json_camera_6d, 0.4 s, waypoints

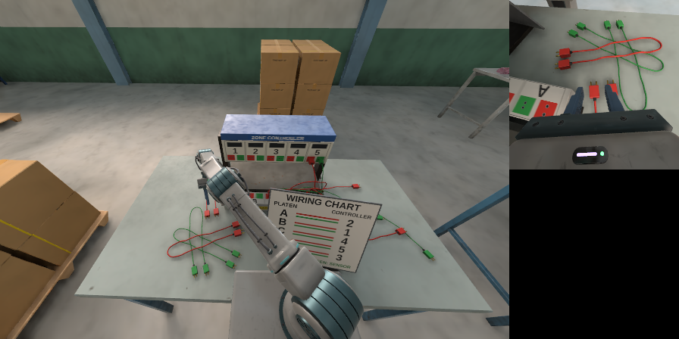R -202 155 831, 17 98 0, -97 17 -18, 40. Base. Camera 766, 0 -71 -70
{"arm": {"position": [-0.202, 0.155, 0.831], "rotation": [0.173, -0.034, -0.984, -0.969, 0.171, -0.177], "gripper": 0.040}, "base": [0.000, 0.000, 0.000]}

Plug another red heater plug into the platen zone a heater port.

{"arm": {"position": [-0.198, 0.172, 0.838], "rotation": [0.183, -0.031, -0.983, -0.968, 0.167, -0.185], "gripper": 0.038}, "base": [0.000, 0.000, 0.000]}
